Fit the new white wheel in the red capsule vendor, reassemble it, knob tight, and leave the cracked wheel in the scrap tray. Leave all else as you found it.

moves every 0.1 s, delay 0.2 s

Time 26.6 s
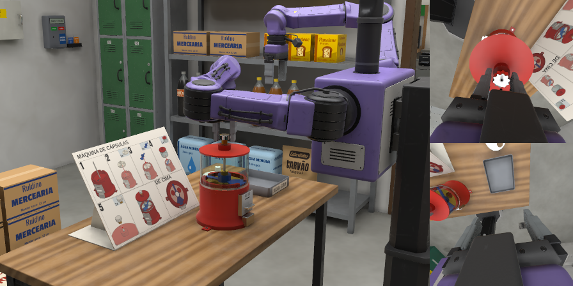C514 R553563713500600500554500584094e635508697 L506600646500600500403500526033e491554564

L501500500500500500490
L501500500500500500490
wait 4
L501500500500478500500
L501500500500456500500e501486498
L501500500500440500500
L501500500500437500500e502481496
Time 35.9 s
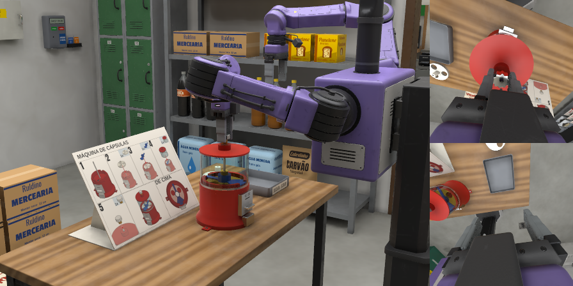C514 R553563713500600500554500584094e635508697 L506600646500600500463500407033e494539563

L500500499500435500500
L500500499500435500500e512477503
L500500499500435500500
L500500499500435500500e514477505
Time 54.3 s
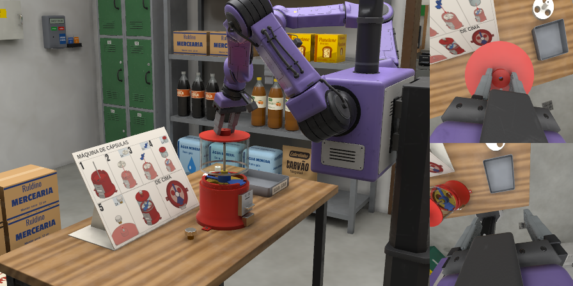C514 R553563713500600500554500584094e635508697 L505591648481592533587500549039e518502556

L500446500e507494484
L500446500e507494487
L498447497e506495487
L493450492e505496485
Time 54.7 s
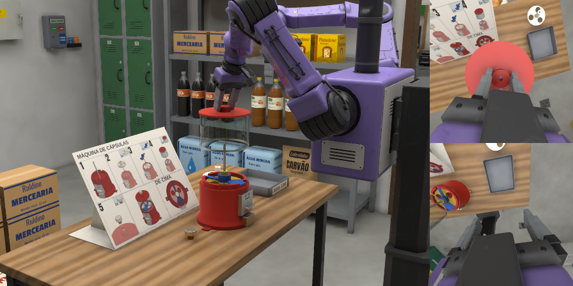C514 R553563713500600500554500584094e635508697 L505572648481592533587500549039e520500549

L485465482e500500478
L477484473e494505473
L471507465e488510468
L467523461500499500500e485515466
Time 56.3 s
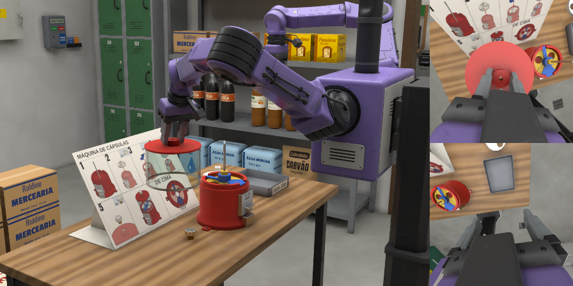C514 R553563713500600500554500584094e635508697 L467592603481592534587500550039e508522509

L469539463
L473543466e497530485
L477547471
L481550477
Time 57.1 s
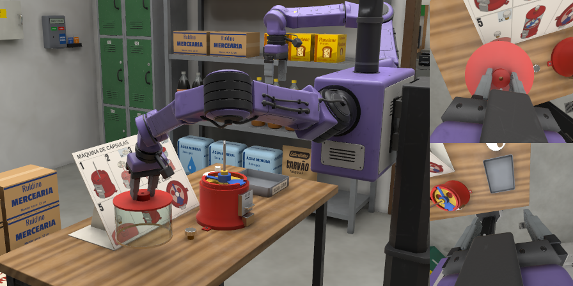C514 R553563713500600500554500584094e635508697 L449627582481592534587500550039e504542501

L501519501e495505505
L501513501
hold
hold
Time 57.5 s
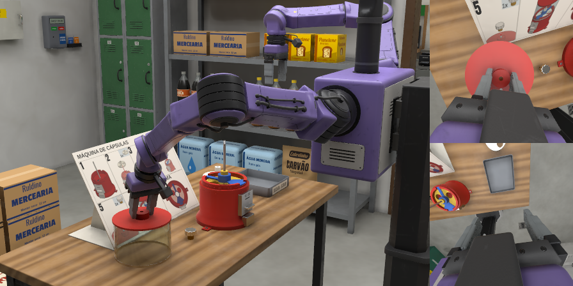C514 R553563713500600500554500584094e635508697 L448636581481592533587500550039e502544503

L501501500
hold
hold
L500499500
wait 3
L500500500500500500522
hold
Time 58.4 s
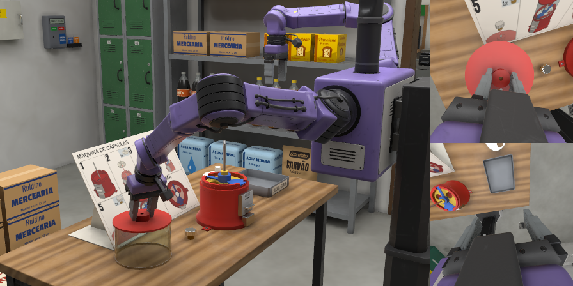C514 R553563713500600500554500584094e635508697 L448636581481592534587500550039e502544503

hold
hold
L500498500500500500509
L501494499
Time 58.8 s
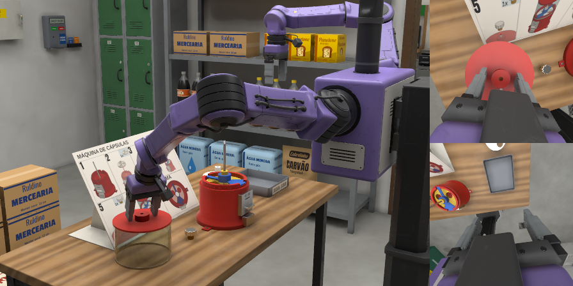C514 R553563713500600500554500584094e635508697 L448636581481592534587500550061e502544503

L502489498
L502485497
L505480500501500501500
L513477508502500501500
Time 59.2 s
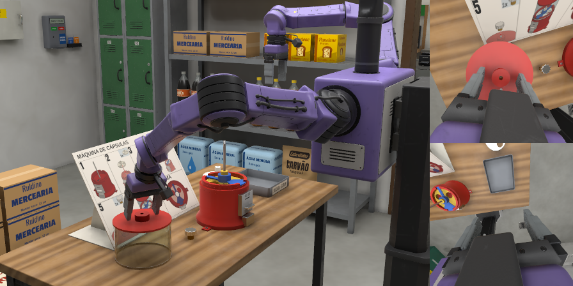C514 R553563713500600500554500584094e635508697 L449634581481592534587500550070e503544502

L523477519503500502500
L533480533503500502500e501489503
L541485541503501502500e496483513
L545489546503501501500e492478522
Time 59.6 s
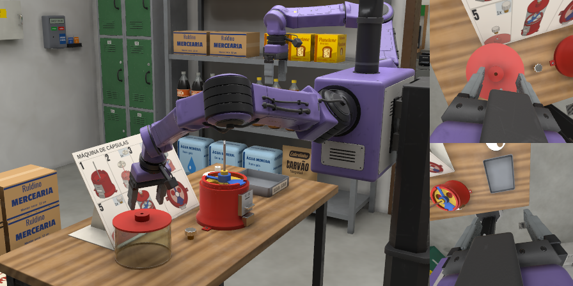C514 R553563713500600500554500584094e635508697 L453627583479591536587500550070e505543499

L545491547503501501500e490476529
L546492548503500502500e489476534
L546492548504500502500
L546492548504500502500
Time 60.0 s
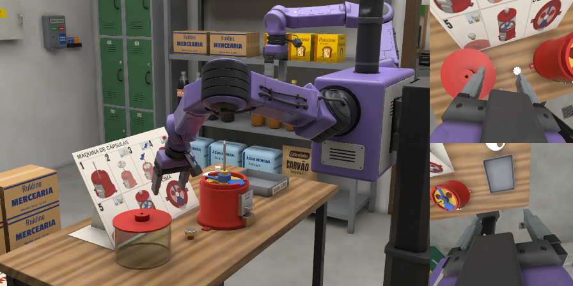C514 R553563713500600500554500584094e635508697 L468622598478589539587500550070e503535506

L546492548504501502500
L546492548504501502500e491486546
L545493548504501501500e492490548
L544494548504501501500e494493552
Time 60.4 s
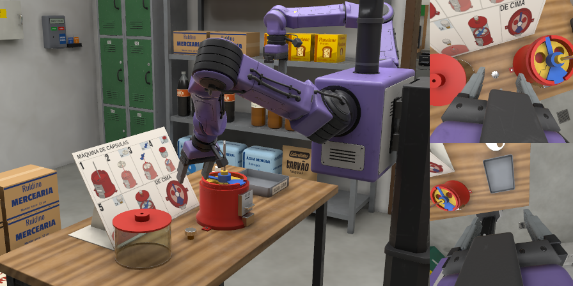C514 R553563713500600500554500584094e635508697 L486619617475587543587501550070e499526525

L541497547504501501500e497494555
L535502545504501502500e497501552
L525509540504500502500
L514516533504500502500
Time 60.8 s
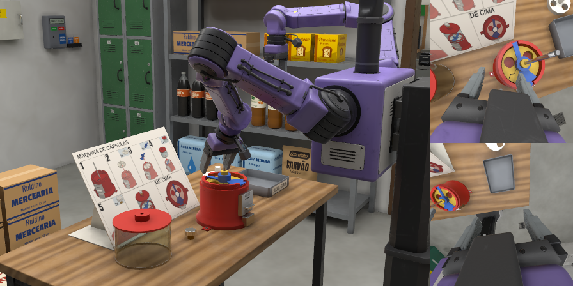C514 R553563713500600500554500584094e635508697 L500618632474585546587500549070e498523539

L504521526
L497521518
L494519512
L494516508501500500500
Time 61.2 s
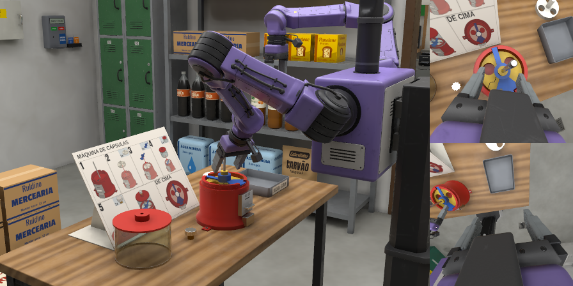C514 R553563713500600500554500584094e635508697 L507624645472582549587500549070e496529557

L496512506
hold
hold
L499500500
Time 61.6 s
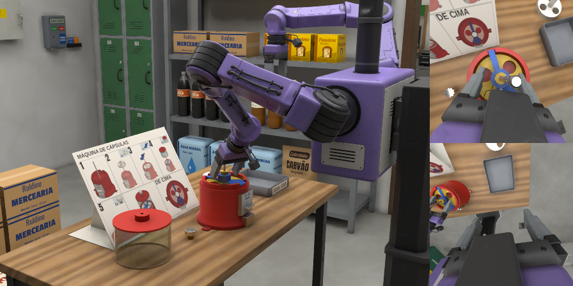C514 R553563713500600500554500584094e635508697 L505629648472582550587500549070e495532559

L499500500500500500460
L500500500500500500460
L500500500500500500460
L500500500500500500490
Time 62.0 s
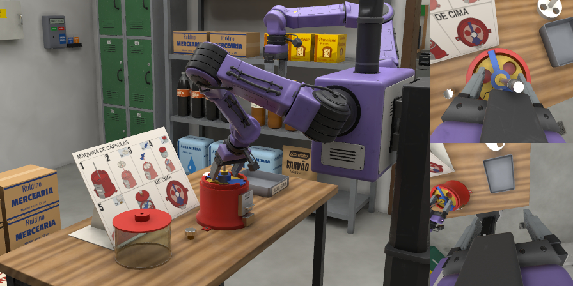C514 R553563713500600500554500584094e635508697 L505629648472582550587500549056e495533560

L500500500500500500490
L500500500500500500490
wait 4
L500494500
L500486500
L500475500
L500466500
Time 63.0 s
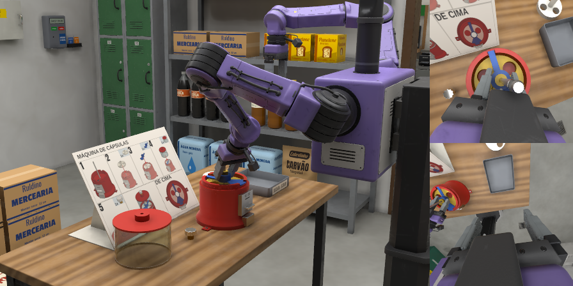C514 R553563713500600500554500584094e635508697 L505628648472582550587500549041e496531559

L500457500
L500451500e513472482
L500448500
L501448500
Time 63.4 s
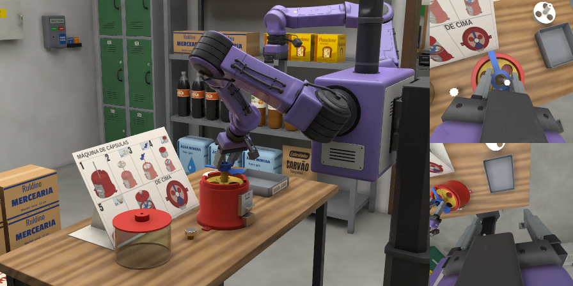C514 R553563713500600500554500584094e635508697 L505618648472582550587500549041e498525556

L500449500
L499452499e511484480
L492460492500496501500e508489478
L483469482500492500500
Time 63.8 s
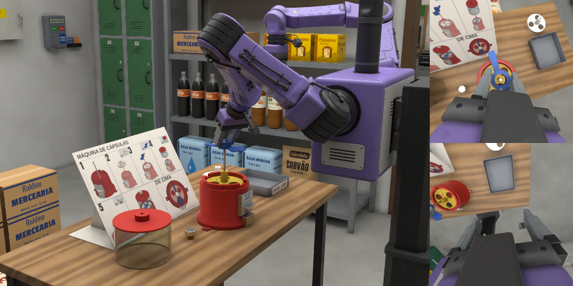C514 R553563713500600500554500584094e635508697 L505598648472582550587500549041e504514547

L470481469500490500500
L461490460500490500500
L455497453500490500500e498513453
L453499451500489500500e498518452
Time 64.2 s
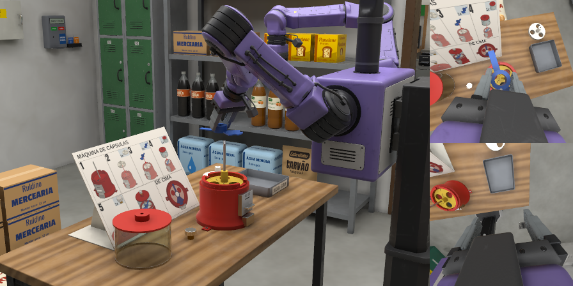C514 R553563714500600500554500584094e635508697 L500588643468582548584500555041e506512539

L453500451499489500500e500521454
L453501451499489500500e503521457
L454501451499489501500e505522459
L453501451499488501500e505524462
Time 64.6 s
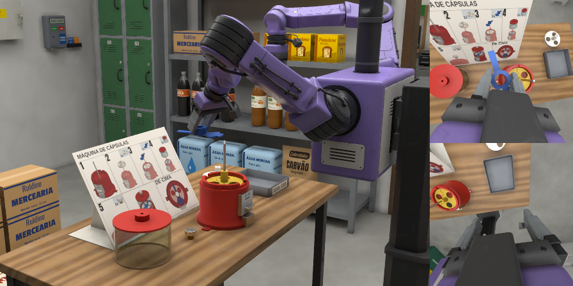C514 R553563713500600500554500584094e635508697 L482586624462582544575499566041e505520518

L453501451499488501500
L455501453499489500500
L461501460500491500500
L470501468500492500500
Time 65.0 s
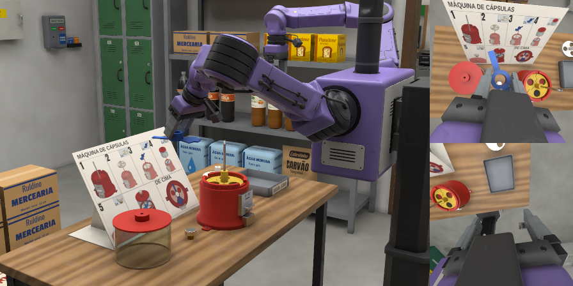C514 R553563713500600500554500584094e635508697 L465586608456582538566500575041e507529505

L480501479
L489500488
L495499495
L498500498499499500500
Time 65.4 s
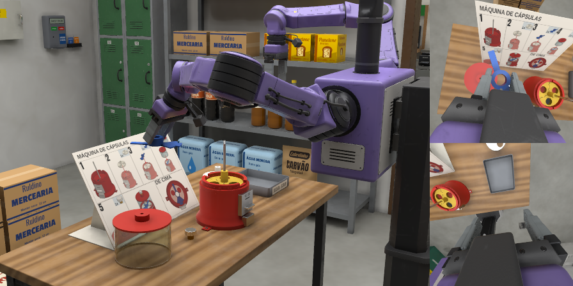C514 R553563713500600500554500584094e635508697 L455587597454582534559500581041e509533499

hold
hold
hold
hold
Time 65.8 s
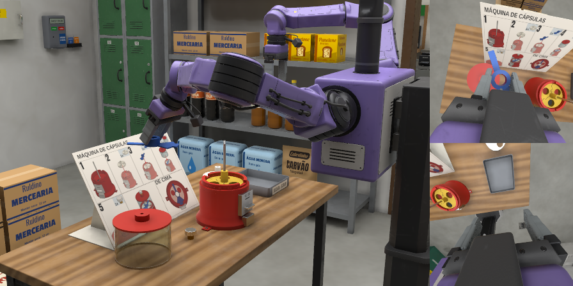C514 R553563713500600500554500584094e635508697 L454587596453582533558500581041e509533500

R500501501500499500500
R499504503501497502500
R497508507502493504500
R494513510504488506500
R491517513505484508500
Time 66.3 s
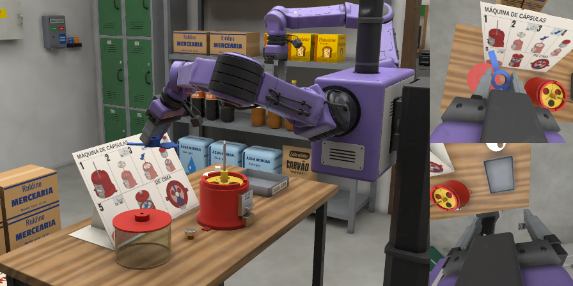C514 R552564714498600501551500586094e636509698 L454587596453582533558500581041e509533500

R488521514507480510500
R484523514509476513500
R480524513511472516500
R476523510513468519500
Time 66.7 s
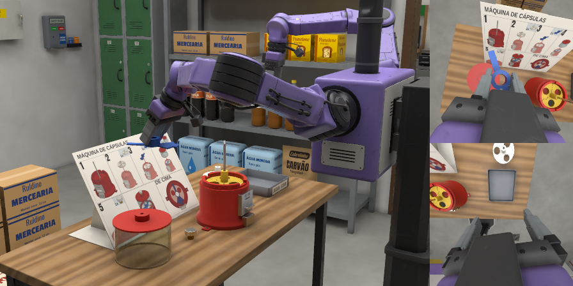C514 R549570718488599506533498594094e638512701 L454587596453582533558500581041e509533500

R470516506518464522500
R463503501525459525500
R458488493532456528500
R454470484542451529500
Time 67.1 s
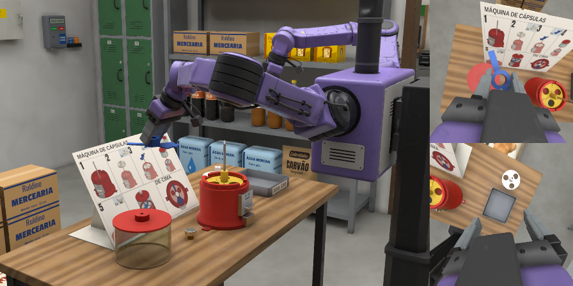C514 R540578722462592513496484599094e644522707 L454587596453582533559500581041e509533500

R453449477557447527500e510519506
R453432473572447525500e503508503
R455422471583449523500e497497500
R460421463589451521500e494490497 Le499504498
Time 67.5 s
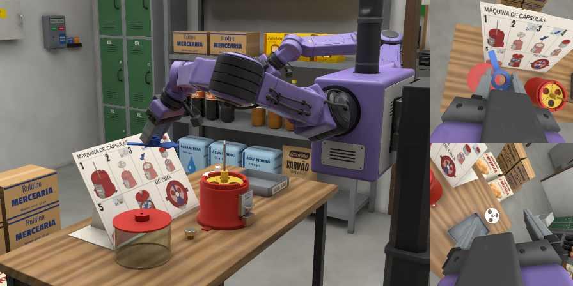C514 R522563716421557523457422545094e649531710 L454587596453582533558500581041e509533500

R468428449593453519500e493488496
R478443432595453518500
R489461419596454516500
R500483414596454515500
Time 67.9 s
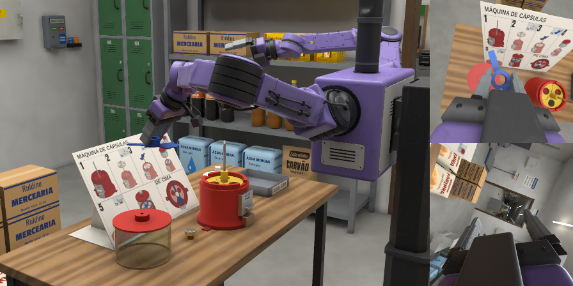C514 R510540703403519512477422442094e647528709 L454587596453582533558500581041e508534499

R509505417595455514500
R516525426592455513500e491490497
R521541441590456511500e491491497
R524552459586457509500
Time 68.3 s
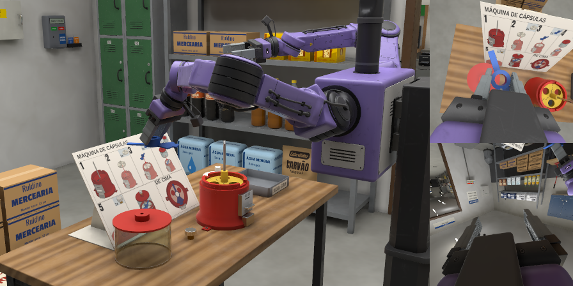C514 R510537671407515467537539415094e643522706 L454587596453582533558500581041e508534499

R525557478582459507500
R524556495577461505500e492490495
R522551509572463503500e492492496
R518544521566467501500e492494497
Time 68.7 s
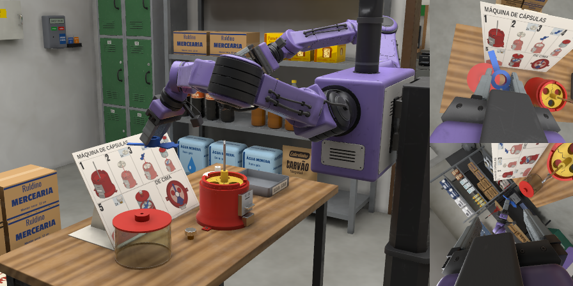C514 R517553660423546456552586499094e641519705 L454587596453582533558500581041e508534499

R514535529559470500500e493492496
R511525533552474499500e493492495
R508517532546479498500e494492495
R506511529539483497500e494493495
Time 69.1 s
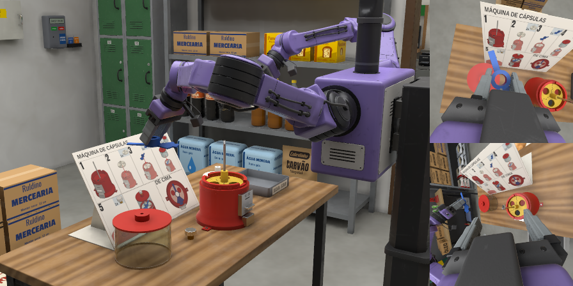C514 R524569669438576480530547583094e638516704 L454587596453582533558500581041e508534499

R503506525531487497500e495494496
R502502520523490498500e496496497
R501500513515494499500e498497498
R501500507508497499500
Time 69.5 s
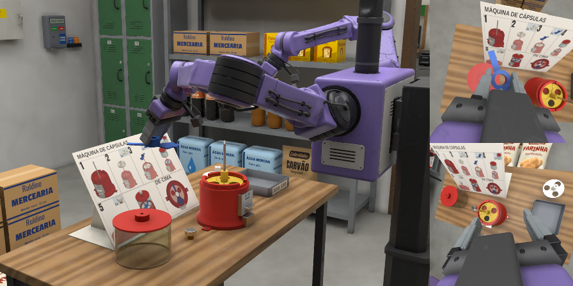C514 R526572678442582502514507599094e637514703 L454587596453582533558500581041e508534499

hold
hold
R499501498500500500466
R497506493e493501501
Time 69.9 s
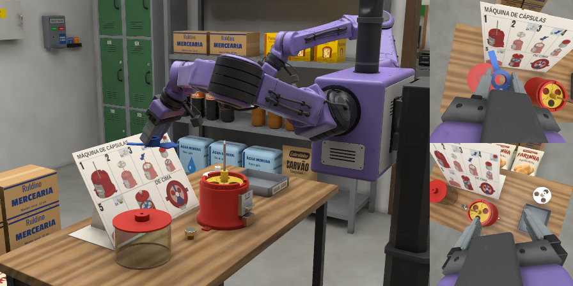C514 R526572680443582506511500599094e636514703 L454587596453582533558500581041e508534499

R495513485e486501502
R491523473e475494497
R487530463e464485489
R485536456e454480481
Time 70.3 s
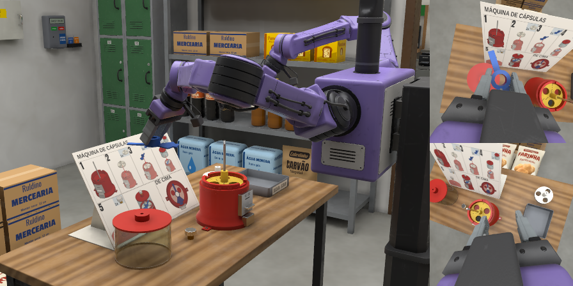C514 R525575677443582506511500599060e634514703 L454587596453582533558500581041e508534499

R484539453e448481476 L499500499501500500500
R483542455e444486473
R483545459e442493472
R483549464500500501500e441502474
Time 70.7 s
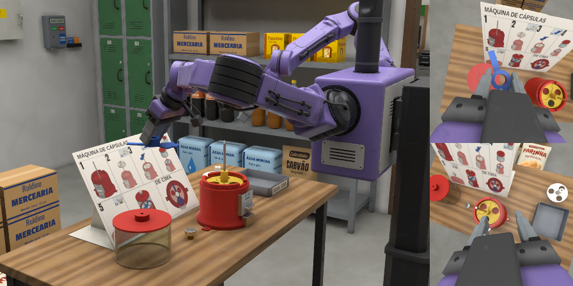C514 R519588662443582507511500599060e619508697 L454587596453582533558500581041e508534499

R483552469e441512479
R482555476e443522485
R482556482e448531491
R484552490
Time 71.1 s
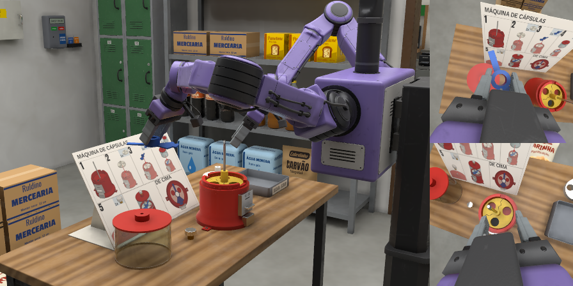C514 R513605650443582507511499599060e598507688 L454587596453582534558500581041e508534499

R487546495
R489534499
R490525501
R490518502
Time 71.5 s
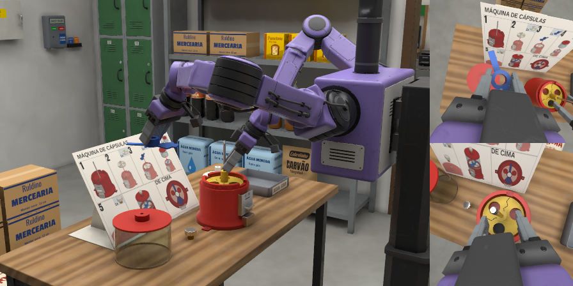C514 R507625646443582507511500599060e579521686 L454587596453582534558500581041e508534499

R492514502 L501500500
R495509501
hold
hold
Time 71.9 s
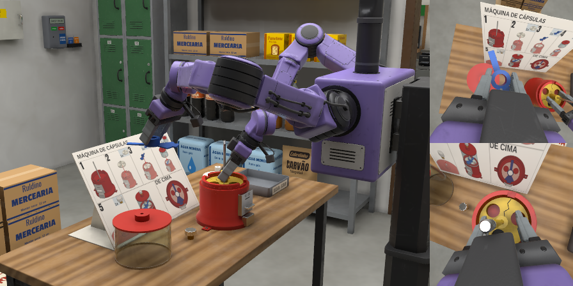C514 R504630646443582507511499599060e576525686 L454587596453582534558500581041e508534499

R500499500500500500460
R500499500500500500460
R500499500500500500461
R500500500
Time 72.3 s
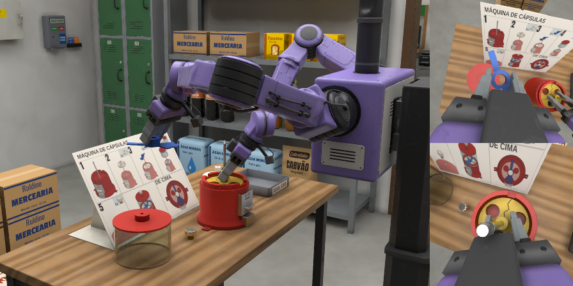C514 R504630646443582507511500599025e576526686 L454587596453582534558500581041e508534499

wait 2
R500493500
R500485500
R500474500
R501466500
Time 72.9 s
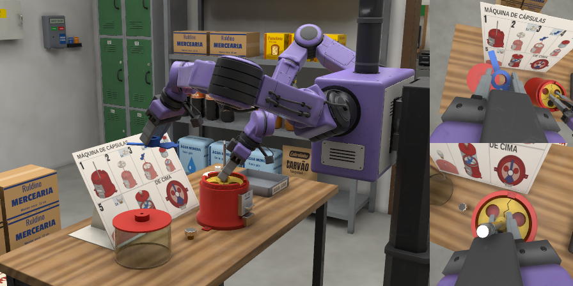C514 R504629646443582507511500599023e576524685 L454587596453582534558500581041e508534499

R501460500
R500457500
R500455500
R500455500e524478499
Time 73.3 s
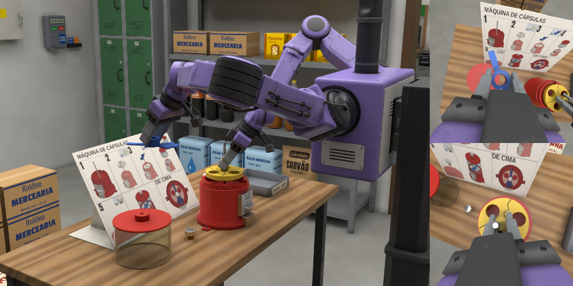C514 R504619646443582507511500599023e581517684 L454587596453582534558500581041e508534499

R500456500e524482502
R500456500e523486504
R500456500e522488504
R500455500
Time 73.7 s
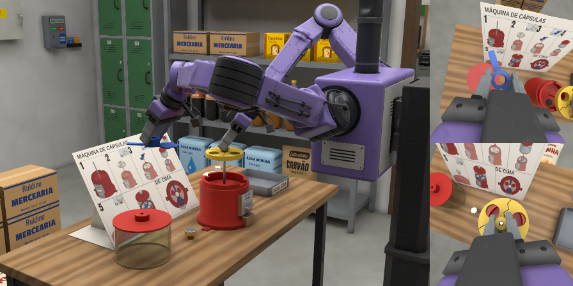C514 R504603646443582507511500599023e590509683 L454587596453582534558500581041e508534499

R502454504500502500500
R504455511500503500500
R509469523500505500500e525497513
R513490534500505500500e524504519
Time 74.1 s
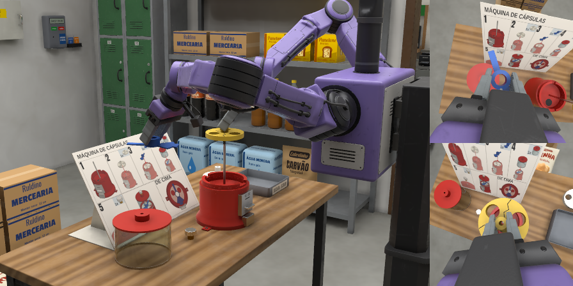C514 R504585647443582507512500599023e600504685 L454587596453582534558500581041e508534499

R517515544500505500500e521509523
R519531548500505500500e519513524
R520540549500505500500
R520543547500504500500
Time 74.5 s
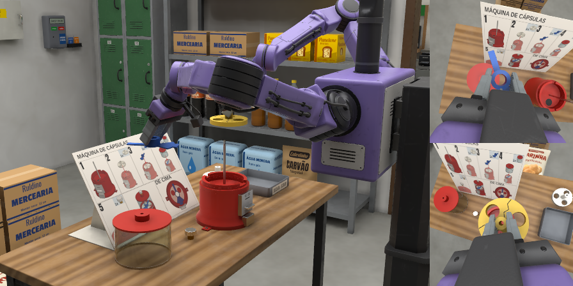C514 R509583659443582510518500598023e608506692 L454587596453582534558500581041e508534499

R520544547500504500500
R520544547500504499500e514524526
R520544548500504499500e515528527
R520544548500504500500
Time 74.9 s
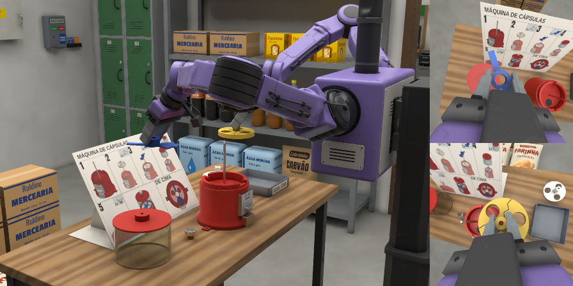C514 R516598676444582513523500597023e614513701 L454587596453582534558500581041e508534499

R520544548501504500500
R520544547500504500500
R520544548501504500500
R520544548500504500500
